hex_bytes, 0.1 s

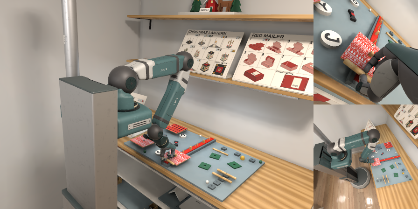R 94 666 1104, -1 100 3, 77 -1 64, 2, tips 19 34 107, 19 56 108, 6 45 64. Base. Camera 1582, 2 30 95, 100 -5 0

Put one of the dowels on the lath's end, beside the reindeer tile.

800800800800800800F048017DA80D7FE81A802800800800800800800
